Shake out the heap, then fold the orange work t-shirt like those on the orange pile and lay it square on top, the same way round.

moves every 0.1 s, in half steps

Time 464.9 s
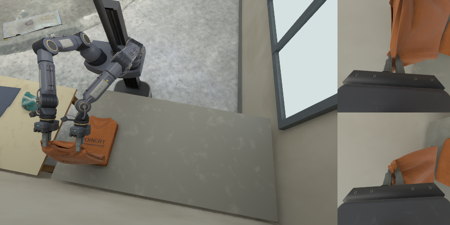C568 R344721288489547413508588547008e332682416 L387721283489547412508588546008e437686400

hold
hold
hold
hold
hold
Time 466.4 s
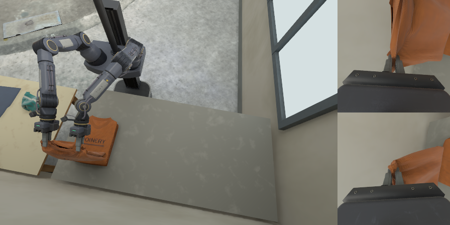C568 R344721288489547413508588547008e332682416 L387721283489547412508588546008e437686400

hold
hold
hold
hold
hold
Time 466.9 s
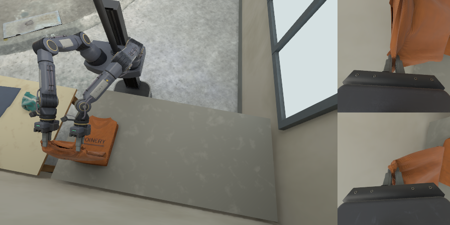C568 R344721288489547413508588547008e332682416 L387721283489547412508588546008e437686400

hold
hold
hold
hold
hold
hold
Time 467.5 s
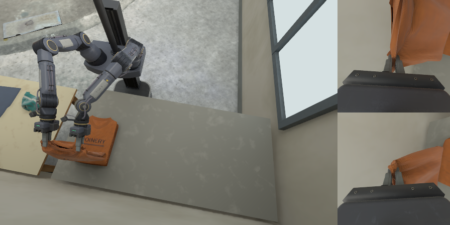C568 R344721288489547413508588547008e332682416 L387721283489547412508588546008e437686400

hold
hold
hold
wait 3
R501498498 L501498498
R499500495497502501500 L500500493
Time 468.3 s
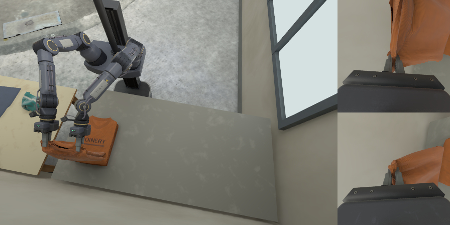C568 R344721288489547412508588546008e332682416 L387721283489547412509588546008e436687400

R499502490 L498502487497502501500
R500504488497502501500 L498504485497504501500
R500504488497504501500 L500504484
R499508490 L500506484497502501500
R499506490497504501500 L499506486497504501500
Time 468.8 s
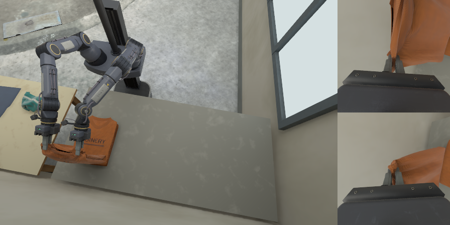C568 R344723284487546412509589545008e335686413 L387723278487546412509589545008e435691397

R498508492 L498508487497504501500
R500508493498504499500 L500508488
R499510495498504499500 L499510490497502501500
R498510496497504501500 L499508490496504500500
R499512497497504501500 L500510488
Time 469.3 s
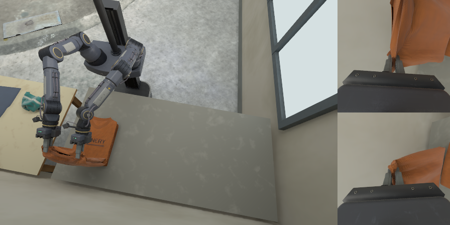C568 R343726282484545412510589544008e337689411 L386726274484545412511589544008e434696395

R499512497497504501500 L500512488497504501500
R501514498497504501500 L498514492497504501500
R501514498 L499516495497504501500
R502514501497502501500 L498516499
R500516504 L501516503
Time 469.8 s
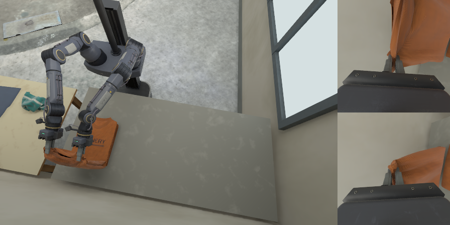C568 R343730281482544412511590542008e339691409 L386730272482544412511590543008e434700393

R500516507 L500516507
R499512506 L500512507
R500508507 L500506507
hold
R500500504
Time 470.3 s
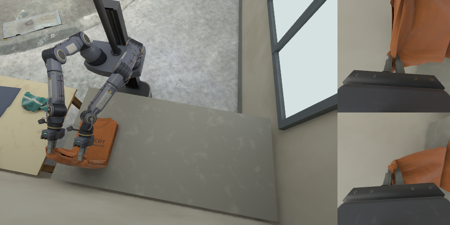C568 R343733282481544412511590542008e340691409 L386733273482544412511590543008e435700393

L501498503
hold
hold
L500496504
hold
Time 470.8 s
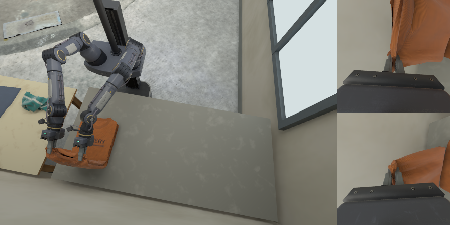C568 R343733282481544412511590542008e340691409 L386733273482544412511590543008e435700393

hold
hold
hold
hold
hold
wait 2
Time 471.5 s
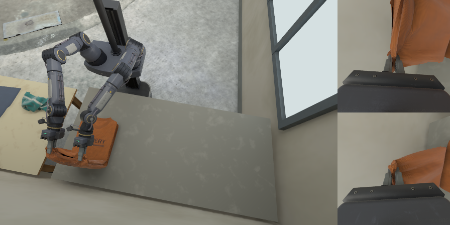C568 R343733282481544412511590542008e340691409 L386733273482544412511590543008e435700393

R502502513 L500502512
R504510521 L503510523
R504516533 L503516534498500499500
R505520538498498499500 L505520543
R505522543e512474519 L505524547498498499500e502464520
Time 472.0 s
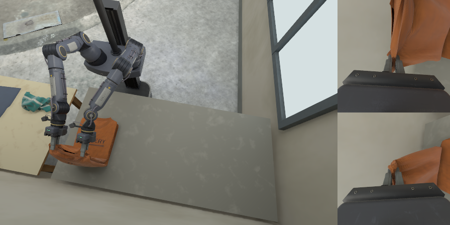C568 R344737288482543412511590542008e343686413 L387737279482544412511590542008e436693397

R503522541501498498500e516478516 L506524545e500468519
R503524541e525480517 L506524545500498500500e496472519
R503522541500498500500e534482518 L507522546502496501500e496472519
R505522543500496500500e532484517 L507522546e498478515
R505522543503496499500e526484515 L506522545500496500500
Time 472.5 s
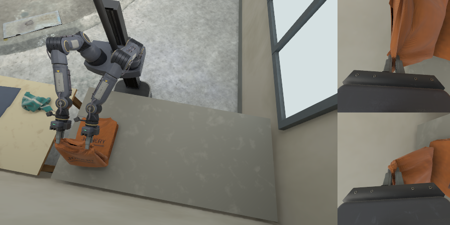C568 R345743298485544412510590543008e350679418 L388743291484544412510590543008e436684402

R503524541e507488511 L506522545
R504526540e484488507 L504524544501498498500
R504528540500498500500e469492505 L505526543501498498500
R504524537 L504526540500496500500
R504528537500498500500 L506528541
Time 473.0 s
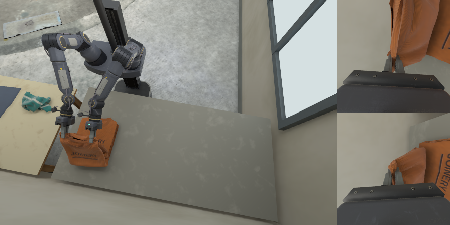C568 R346750307486546412509589545008e346676421 L389751301487545412510589544008e439681404

R505528538501498498500 L506528541500498500500
R505530538 L504530540
R504528537500498500500 L504530540500498500500
R505530535 L505532538
R505532535500498500500 L505532538500498500500
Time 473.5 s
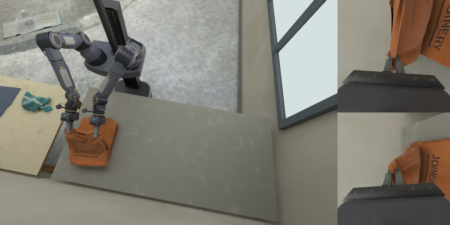C568 R347759317488546412509589545008e339675421 L391759311488546412509589545008e442681404

R505534535 L505534538
R503532534500498500500 L503532534501498498500
R503526527 L503526527
R502518520 L502518520
R501508510 L503508511
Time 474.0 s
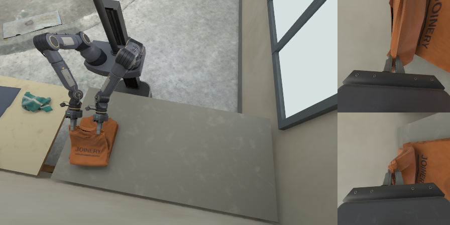C568 R348766323489547412508588546008e336677420 L391766318489547412509588546008e442683403

R501502505 L501502505
hold
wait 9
R499488495 L500488493499500502500
R496478484 L499478483
R496466472 L496464472
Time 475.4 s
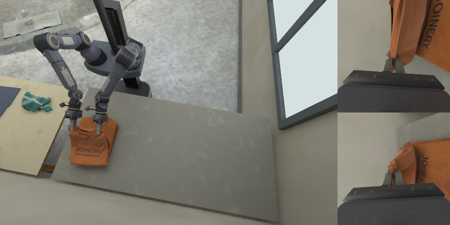C568 R348764321489547412508588546008e336677420 L391764316489547412508588546008e443683403

R494460466498502499500 L495456465497502501500
R494454464e526492504 L493452461
R491454464e530494504 L493454461
R493454465499502502500e530498501 L493456461498502499500
R491456464 L493456461
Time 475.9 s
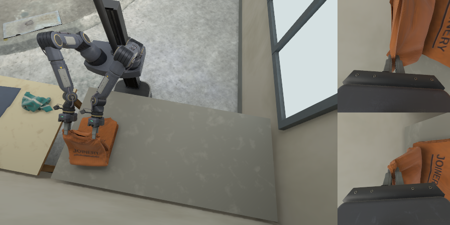C568 R346754312488546412509589546008e342675422 L390754306488546412509589545008e440681405

R494456464498504499500 L493454461497502501500
R491456464 L493454461497502501500
R493458468 L494458464
R491462472499502502500e554512495 L492460467499502502500
R494460471e528514491 L491460469499504502500
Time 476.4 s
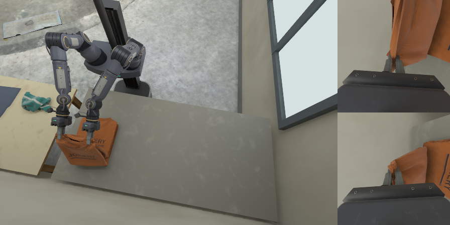C568 R344744303486546412510589545008e352676422 L388743296486546412509589545008e436681405

R494454466497502501500 L493456465
R490456466498504499500 L491458464498502499500
R485456466 L488456461498502499500
R488460465500502500500 L487458460498504499500
R489460463497504501500 L488458458497504501500
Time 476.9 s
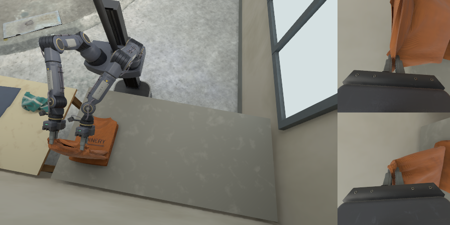C568 R342733293484546413511589545008e341679418 L385733285484546413510589545008e436686401

R487466462 L486464457496504500500
R485472463497502501500 L483472458496504500500
R483486469497502501500 L486486464496504500500
R492508482497502501500 L494506478
R499518495 L500516493
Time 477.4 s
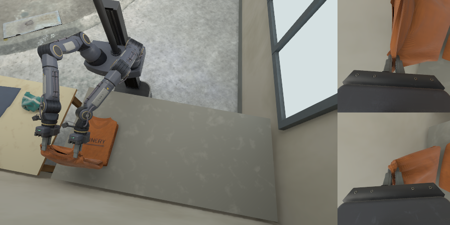C568 R339729284482545413512589543008e337687412 L382729275481544412511590543008e433696395

hold
L500502504
R501498503
hold
L501498503
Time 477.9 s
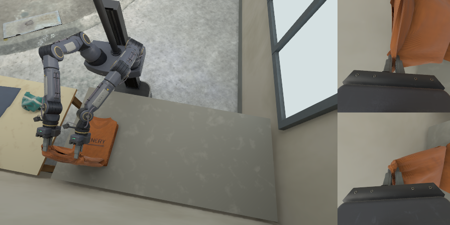C568 R339730284482545412512590543008e338687412 L382730275481544412511590543008e432697395

hold
hold
L501496505
hold
L501496503
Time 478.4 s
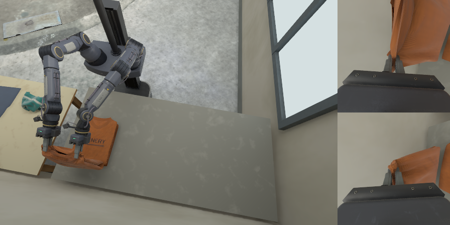C568 R339731284482545412512590543008e338687412 L382730275481544412511590543008e433697395

hold
hold
hold
hold
hold
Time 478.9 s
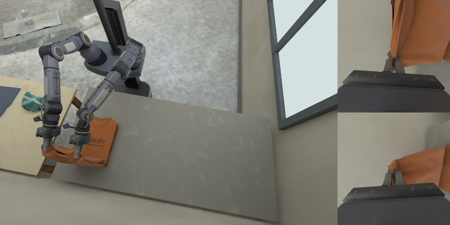C568 R339731284482545412512590543008e338687412 L382730275481544412511590543008e433697395

hold
hold
hold
hold
R498504511 L498504511
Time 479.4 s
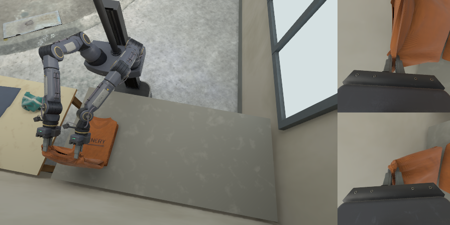C568 R339731284482545412512590543008e338687412 L382730275481544412511590543008e433697395

R498512520497500501500 L497514517
R502518529 L498520527497500501500
R505522535 L501524533
R507526539 L505526538
R509526540 L509526540
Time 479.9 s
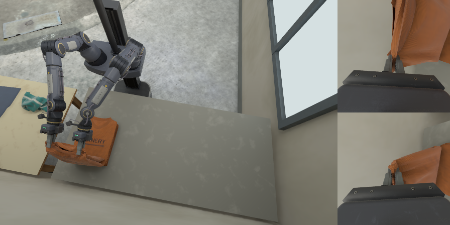C568 R339736291482544412511590542008e344682416 L382736281481543412511590542008e432690398

R509524540 L511524541
R509524540500502500500 L509524543
R508522542e563494516 L509522543501500498500
R508522542501502498500e545494515 L509522540
R507526544e506486513 L508524542
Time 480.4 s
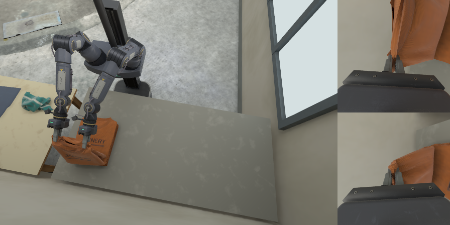C568 R342742300481544412511590543008e358678421 L384742291481544412512590543008e431682404

R505526543501502498500e472482509 L508524542502498501500
R506524541 L509524540
R507524539500500500500 L508524537500500500500
R510526538 L508528537
R508528537 L508528537
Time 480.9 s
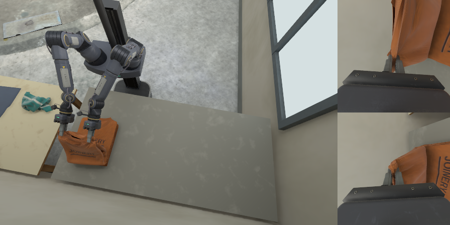C568 R343750310481545413512589544008e350674423 L386750301481545413511589544008e437680405

R509528536501500498500 L509526536500500500500
R508530537 L507528535
R507528535 L507528535
R506530536500500500500 L506530536501500498500
R507530535 L507530535
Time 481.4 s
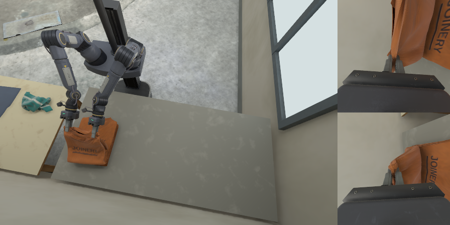C568 R346758319481546413512589544008e346673423 L388757310482546413511589545008e442681404

R507530535 L507530535
R509532536502500501500 L507532535
R507532535 L507532535500500500500
R507532535501500498500 L507532535
R506532534501500498500 L507532535
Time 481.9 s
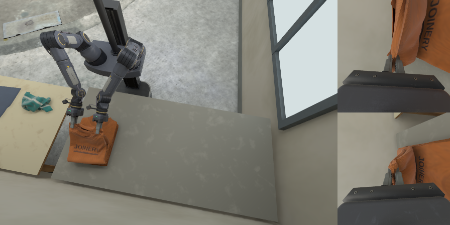C568 R347766328481547414512588545008e345674422 L390766319482547413512588545008e445683403

R507532535e505510491 L508532533501500498500
R508532533 L507532532
R508532533503500499500 L508532533
R507532532 L508532533502500501500
R507532532 L507532532
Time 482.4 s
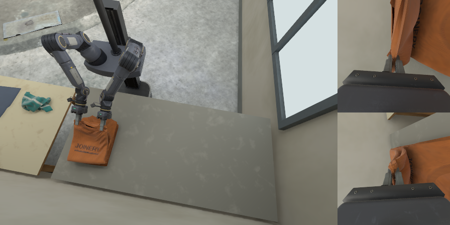C568 R349775336482549415513587547008e346677420 L392775327482548414512588546008e447686401

R508534533 L508534533501500498500
R508534533503500499500 L508534533501500498500
R507534532 L507534532
R506526525 L505526524
R503520518 L504518516500500500500
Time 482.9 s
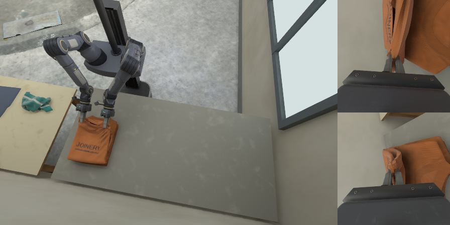C568 R351783343482550415513587548008e347681416 L394783334482549415512587548008e447691398

R501508510 L503508511
hold
R501498503
hold
hold
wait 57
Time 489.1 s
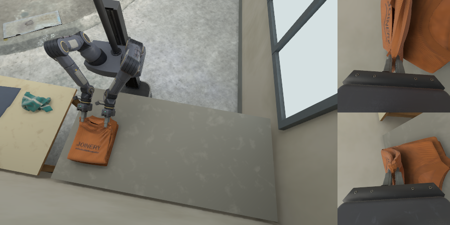C568 R351785344482550415513587548008e347682416 L394785335482549415512587548008e447691397

R501504505 L501504505501500498500
R503510511501500498500 L503510511
R502518515503500499500 L504518516503500499500
R503522518504500500500e511510493 L506522517503500499500
R505524519505500499500e511512493 L506524517504502498500
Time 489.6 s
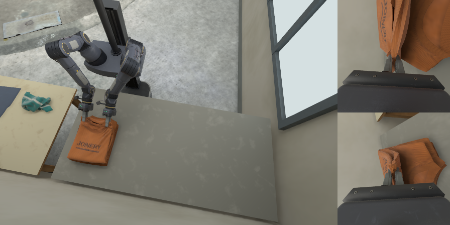C568 R352789347482552416513585550008e348683415 L395789338482552416513586550008e447693397

R507524520 L505526519504502498500
R505526519504500498500 L505524519505500499500
R503526518505500499500 L505524519505500499500
R503524518505500499500 L505524519505500499500
R503526518505500499500 L505528519505500499500
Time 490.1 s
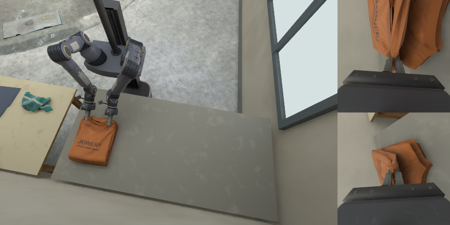C568 R353796351483556419514583554008e349687412 L396796342483556419514583554008e447696395

R504526516505500499500 L504526516504500498500
R504526516505500499500 L504526516504500498500
R504520514 L504520514505500499500
R501514510503500499500 L501512510
L500506507
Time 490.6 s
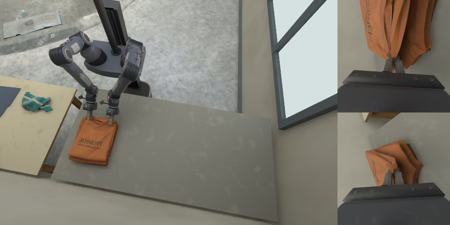C568 R354801354483558421514581557008e350690410 L397801345483558421515581557008e447699393

hold
hold
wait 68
R496492502 L499492502
R495484501 L496484502
R493476500 L493476503
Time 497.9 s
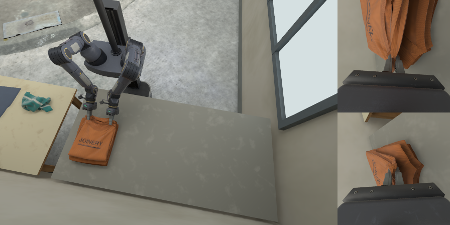C568 R354800354483559421515581557008e349689411 L397800345483559421515581557008e447698394

R493474500 L492476502
R492480502 L492480502501500498500
R492488502 L492488502
R491500504503498499500 L491498504500498500500
R491508507 L491508507
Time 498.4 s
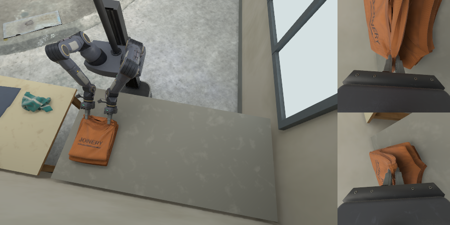C568 R352796354484559421514580558008e346686413 L395796345484559421515580558008e446695395

R493512508500498500500e500510493 L495512509
R496512507 L498512508
R498508503
hold
L499500502
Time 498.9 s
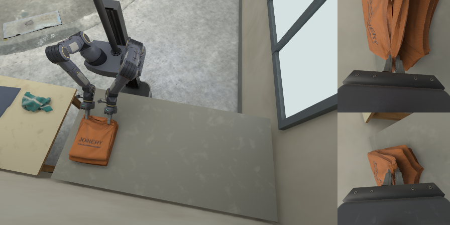C568 R351799355485559421514580558008e346688412 L394799346484559421514581558008e444697394

hold
hold
hold
R501498503500500500520 L502498501500500500520
hold
hold
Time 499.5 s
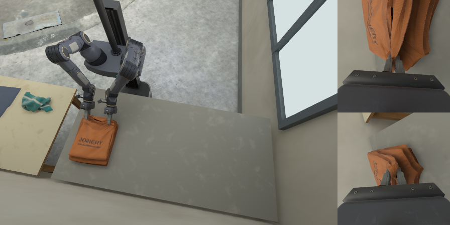C568 R351799355485559421513580558023e346688412 L394799346484559421514581558008e445698394

hold
R499498502
L499498502
hold
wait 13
R500500512 L502498513
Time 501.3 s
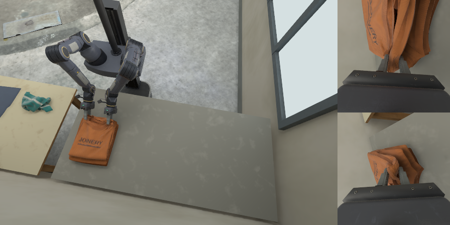C568 R351799355485559421514580558028e346687412 L394799346484559421514581558028e444697394

R503498523 L503498523
R505498535 L503498534503498499500
R505496538501500498500 L504498540
R504498540503500499500 L504496540
R504498537 L504496537503500499500
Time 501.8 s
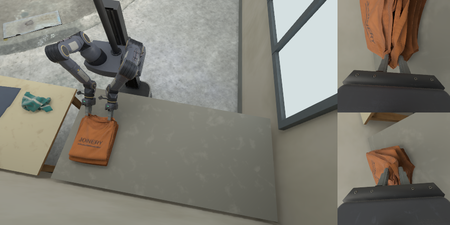C568 R352799363485561422514580559028e346686412 L395798355485561422514580559028e444696394

R505496535503500499500 L503496534e492490505
R504494533 L504494533503500499500
R503490530505500499500 L503490530505500499500
R504486525507500500500e506476517 L503486527508500498500
R504480525510500499500 L503480527508500498500
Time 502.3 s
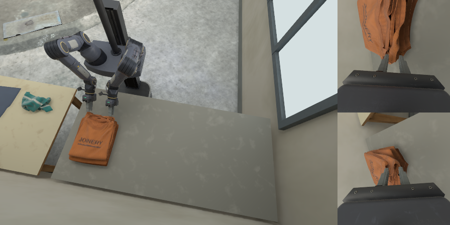C568 R353796371485564425514577562028e347683415 L396796362486565425515576563028e444692397

R504472525510500499500 L504472525510500499500
R503466523511500497500 L501466522510500499500
R502462520508500498500 L500462519508500498500
R501468514507500497500 L500468516508500498500
R501476510505500499500 L500476512
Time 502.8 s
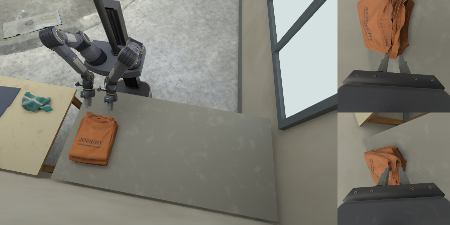C568 R353788375487570430516571568028e344672424 L396788367487570430516571569028e446682404

R501486505 L501486505503500499500
hold
hold
hold
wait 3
L500500500
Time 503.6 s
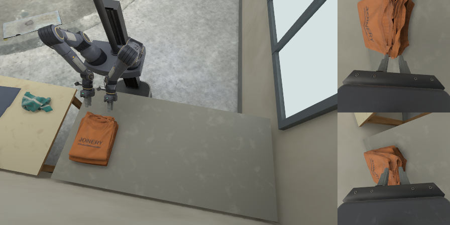C568 R354787376487571430516571569028e344670426 L396787367487571431516571569028e446680405

hold
hold
hold
R499494497504504498492 L503494499506496501492
R501488494511508493500 L503488495512490503500
R504484489516512489500 L502484489520486505500
